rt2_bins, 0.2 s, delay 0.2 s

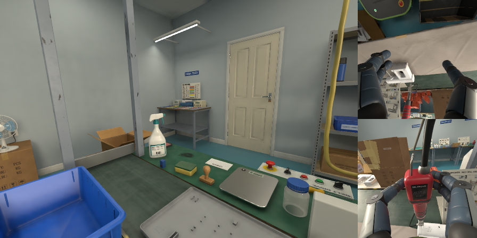R 566 164 1085, 99 11 -11, 11 -99 0, 46, tips 0 -29 144, 12 34 146, -12 33 147. L 267 280 923, 25 -7 -97, 28 96 0, 107, tips 0 63 145, 12 -62 147, -12 -61 147. Base. Camera 1039 -882 1139, -71 -69 -18, -69 72 -3

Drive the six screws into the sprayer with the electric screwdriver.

0 119 126 126 128 128 128 192 128 128 128 128 128 128 128 128 128 127 128 128 128 128 128 39 128 128 128 128 128 128 128 128 128 128 128 128
